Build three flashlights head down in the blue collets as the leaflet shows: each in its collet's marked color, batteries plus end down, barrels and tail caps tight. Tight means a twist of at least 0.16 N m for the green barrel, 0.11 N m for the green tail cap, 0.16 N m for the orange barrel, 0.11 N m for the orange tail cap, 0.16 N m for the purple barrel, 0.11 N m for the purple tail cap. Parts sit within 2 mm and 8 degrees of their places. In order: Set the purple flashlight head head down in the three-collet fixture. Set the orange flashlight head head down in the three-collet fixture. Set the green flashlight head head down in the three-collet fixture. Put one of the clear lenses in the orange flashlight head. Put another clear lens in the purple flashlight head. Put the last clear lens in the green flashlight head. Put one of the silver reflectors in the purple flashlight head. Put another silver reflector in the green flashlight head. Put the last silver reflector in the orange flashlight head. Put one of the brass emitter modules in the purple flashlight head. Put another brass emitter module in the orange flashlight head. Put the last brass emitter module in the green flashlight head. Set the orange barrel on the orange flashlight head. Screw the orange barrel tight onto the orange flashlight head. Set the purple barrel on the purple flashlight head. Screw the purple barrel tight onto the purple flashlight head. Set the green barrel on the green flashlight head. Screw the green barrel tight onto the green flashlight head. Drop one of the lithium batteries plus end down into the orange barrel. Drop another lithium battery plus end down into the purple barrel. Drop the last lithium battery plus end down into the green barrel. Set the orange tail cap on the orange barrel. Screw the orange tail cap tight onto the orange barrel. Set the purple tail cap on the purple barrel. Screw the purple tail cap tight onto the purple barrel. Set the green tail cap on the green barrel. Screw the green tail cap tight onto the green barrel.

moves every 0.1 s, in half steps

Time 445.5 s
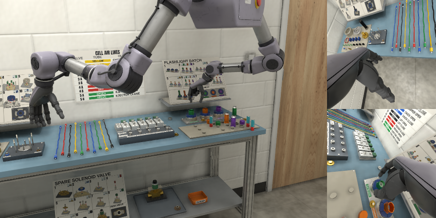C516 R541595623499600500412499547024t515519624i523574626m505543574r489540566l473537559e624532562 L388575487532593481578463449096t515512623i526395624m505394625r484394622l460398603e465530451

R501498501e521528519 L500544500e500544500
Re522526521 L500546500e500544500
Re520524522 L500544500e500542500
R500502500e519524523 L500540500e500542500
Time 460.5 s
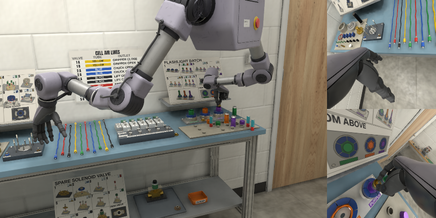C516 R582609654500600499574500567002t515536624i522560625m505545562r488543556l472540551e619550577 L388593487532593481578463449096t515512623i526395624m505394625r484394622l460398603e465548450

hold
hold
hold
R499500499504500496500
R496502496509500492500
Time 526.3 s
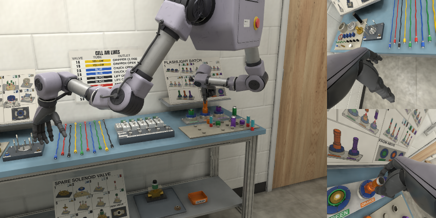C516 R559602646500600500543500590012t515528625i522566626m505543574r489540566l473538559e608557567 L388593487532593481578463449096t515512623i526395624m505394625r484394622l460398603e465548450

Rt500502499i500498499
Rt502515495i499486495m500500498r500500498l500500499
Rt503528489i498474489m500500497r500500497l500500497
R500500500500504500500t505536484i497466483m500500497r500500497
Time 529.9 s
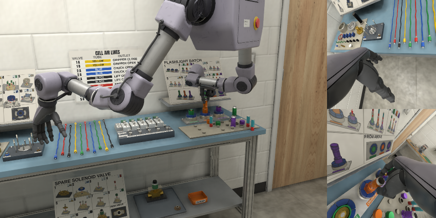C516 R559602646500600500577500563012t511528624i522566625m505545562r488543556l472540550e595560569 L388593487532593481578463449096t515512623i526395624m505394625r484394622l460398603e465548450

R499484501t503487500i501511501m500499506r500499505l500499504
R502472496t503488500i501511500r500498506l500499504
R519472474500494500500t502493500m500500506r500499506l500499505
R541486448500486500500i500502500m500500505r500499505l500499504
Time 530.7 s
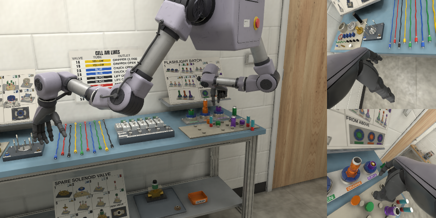C516 R574600625500600500565500576031t515515624i523578625m505543574r489540566l473538559e617555554 L388593487532593481578463449096t515512623i526395624m505394625r484394622l460398603e465548450

R567522413500478500500
R565522415500478500500
R565522415500478500500
R561522421500480500500
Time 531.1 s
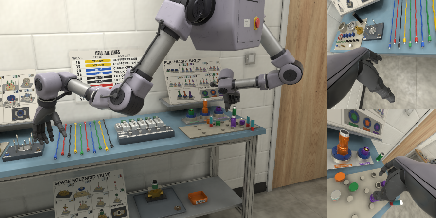C516 R588604608500600500552500586031t515515624i523578625m505543574r489540566l473538559e634543536 L388593487532593481578463449096t515512623i526395624m505394625r484394622l460398603e465548450

R543522444499486501500
R522522468499492501500
R509514489
hold
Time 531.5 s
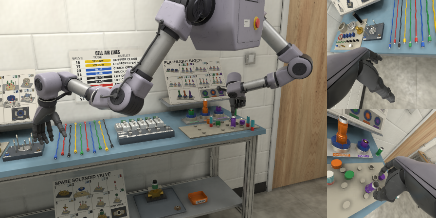C516 R592608602500600500547500588031t515515624i523578625m505543574r489540566l473538559e639536528 L388593487532593481578463449096t515512623i526395624m505394625r484394622l460398603e465548450

hold
hold
R499510499t500502500i500499500
R499520499t500505500i499496500
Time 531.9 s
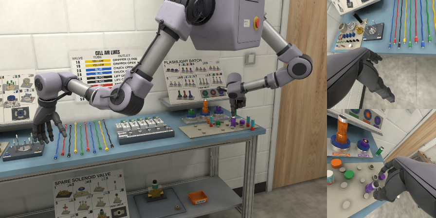C516 R592609602500600500547500588029t515516624i523577625m505543574r489540566l473538559e639537528 L388593487532593481578463449096t515512623i526395624m505394625r484394622l460398603e465548450

R499530501
R499532501t500504500i499496500
R500528500t500504500i499496500
R499524499
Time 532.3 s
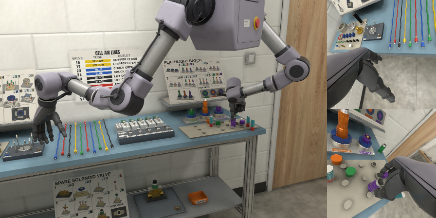C516 R592615602500600500547500588021t515521624i523571625m505543574r489540566l473538559e637539527 L388593487532593481578463449096t515512623i526395624m505394625r484394622l460398603e465548450

R500512500t500504500i499496500
Rt500504500i499496500
Rt500504500
R500500500500498500500t500504500i499496500
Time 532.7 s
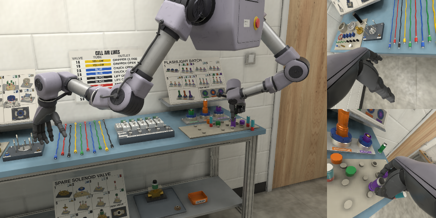C516 R592616602500600500547500588014t515526624i522567625m505543574r489540566l473538559e636539527 L388593487532593481578463449096t515512623i526395624m505394625r484394622l460398603e465548450

Rt500504500
R500498500t500504500i499496500
R500484500t500501500i500499500
R500468506t501505499i500495499m500500499r500500499l500500499
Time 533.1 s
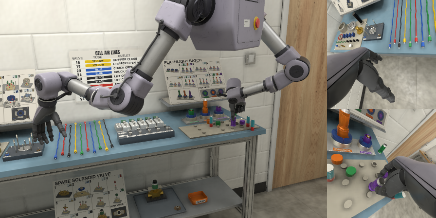C516 R592614602500600500547500589012t515527625i522565626m505543574r489540566l473538559e637539527 L388593487532593481578463449096t515512623i526395624m505394625r484394622l460398603e465548450

R496456531500488500500t501509497i499491497m500500497r500500497l500500497
R489452562501476499500t501511497i499489497
R484458589501468499500t501512497i499488496m500500497r500500497l500500498
R480468598500464500500m500500497r500500497l500500498
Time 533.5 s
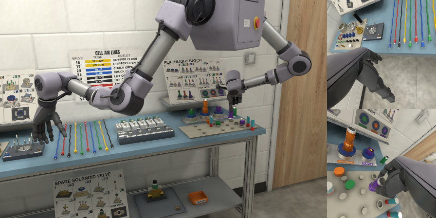C516 R590606615500600500531500595010t513529624i522564625m505543570r489540562l473538556e645535542 L388593487532593481578463449096t515512623i526395624m505394625r484394622l460398603e465548451

R479472604500460500500t503511498i499489497m500500497l500500498
R479474604500460500500m500500497r500500497l500500498
R479474604501460501500
R481474600501462501500m500500497r500501497l500501498
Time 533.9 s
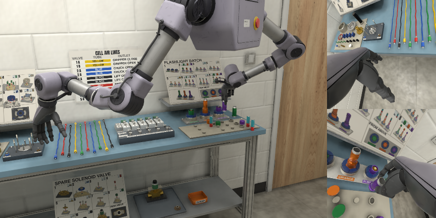C516 R585601636500600500503500600010t514529624i522564626m505543567r489540559l473538554e652520575 L388593487532593481578463449096t515512623i526395624m505394625r484394622l460398603e465548451

R484480580500470500500
R488484563500476500500
R491488549500482500500t502511497m500501498r500501499l500501498
R493488548501482499500e452404604
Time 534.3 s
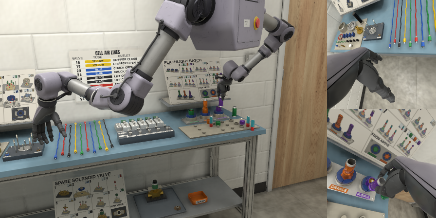C516 R583598649500600500486500599010t514529624i522564626m505544564r488542557l472539551e648501600 L388593487532593481578463449096t515512623i526395624m505394625r484394622l460398603e465548451

R490496542500486500500e482476533
R492506529500488500500
R495512510
R498504504
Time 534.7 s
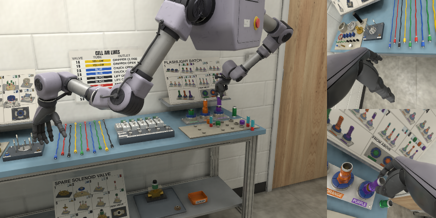C516 R581598654500600500479500598010t514529624i522564626m505544563r488542556l472540551e647502601 L388593487532593481578463449096t515512623i526395624m505394625r484394622l460398603e465548450

hold
hold
R499502496501500501500
R496504496
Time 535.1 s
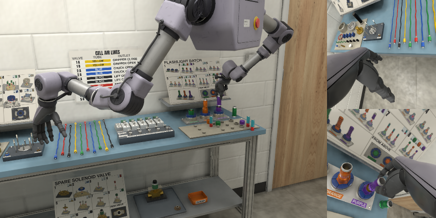C516 R581598654500600500479500598010t514529624i522564626m505544563r488542556l472540551e647503600 L388593487532593481578463449096t515512623i526395624m505394625r484394622l460398603e465548450

R496506496501500501500
R497506497
R499506499501500501500
R500504500
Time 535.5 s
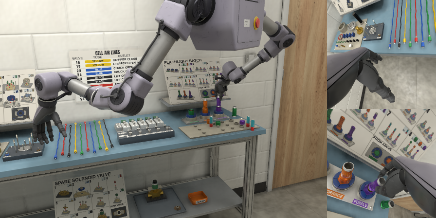C516 R581600654499600501479499598010t514529624i522564626m505544563r488542556l472540551e648508595 L388593487532593481578463449096t515512623i526395624m505394625r484394622l460398603e465548450

R500508500
R500510500
hold
hold
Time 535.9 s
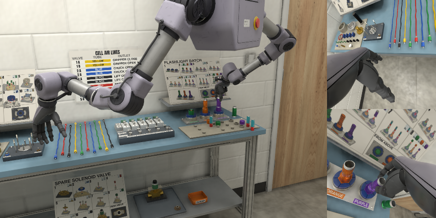C516 R581601653499600501479498598010t514529624i522564626m505544563r488542556l472540551e648512592 L388593487532593481578463449096t515512623i526395624m505394625r484394622l460398603e465548450

hold
hold
R500502500500520500500
R500500500500544500500
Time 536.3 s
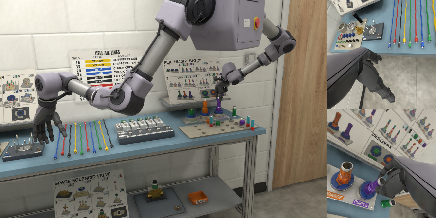C516 R581601654499600502488498599010t514529624i522564626m505544563r488542556l472540551e648514591 L389593487532593481578463449096t515512623i526395624m505394625r484394622l460398603e465548450

R497502497499574501500t504511497m500501499r500501499l500501500
R499502499500592500500
R496502496499604499500
R496502496499610499500
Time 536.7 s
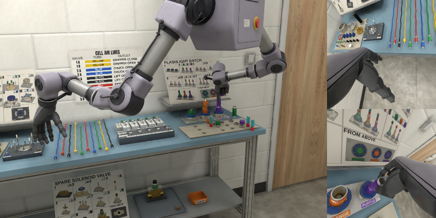C516 R581601653499600501550499586011t514529624i522564626m505545562r488543555l472540551e635538580 L388593487532593481578463449096t515512623i526395624m505394625r484394622l460398603e465548450

R496502498499608499500
R496502498499604499500
R496502498499584499500
R497500497497562497500
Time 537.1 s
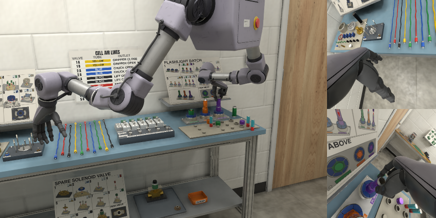C516 R580601653500600501593500538010t514529624i522564626m505545562r488543555l472540551e614550582 L388593487532593481578463449096t515512623i526395624m505394625r484394622l460398603e465548450

R499502499497536497500
hold
hold
R501502499500502500500
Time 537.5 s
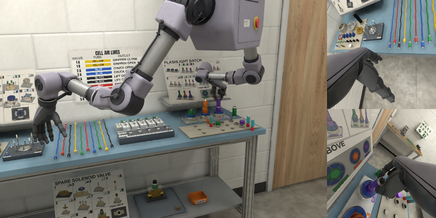C516 R580601653501600500596499528011t515529624i522564626m505545562r488543555l472540551e609552584 L388593487532593481578463449096t515512623i526395624m505394625r484394622l460398603e465548450

hold
hold
R499502499500498500500t502508498i499491497
Rt501503499i500497499
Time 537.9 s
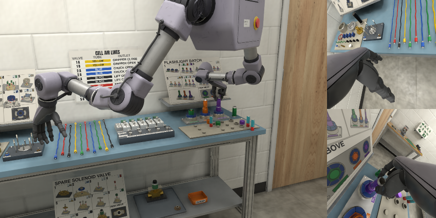C516 R581601653501600501596499528011t515529624i522564626m505545562r488543555l472540551e609552584 L388593487532593481578463449096t515512623i526395624m505394625r484394622l460398603e465548450

R499502499500498500500t500499500i500501500
R500502500500496500500
R500502500500480500500t500499500
R501500501500460500500t500499500i500501500
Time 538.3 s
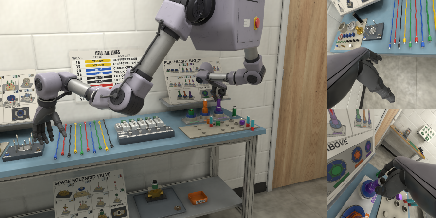C516 R580601653501600501593499537013t514527624i522566626m505545562r488543555l472540551e611552583 L388593487532593481578463449096t515512623i526395624m505394625r484394622l460398603e465548450

R504500502500430500500t500497500i500503500
R504500502501408501500t500494500i500506500m500499503r500499503l500499502
R506498503501396501500i500504500m500498507r500499505l501498505
R506498503500394503500m500498507r500499506l501497506
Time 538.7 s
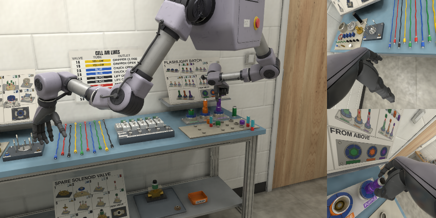C516 R581601653501600501552499585020t514522624i523571626m505543568r488542559l473539554e628544579 L388593487532593481578463449096t515512623i526395624m505394625r484394622l460398603e465548450

R504498504500392503500t501499500m500500506r500499506l500499505
R503498503501390501500m500501505r500499505l500500504
R500496506501394501500r500499504l500500502
R497496506499398501500m500500502
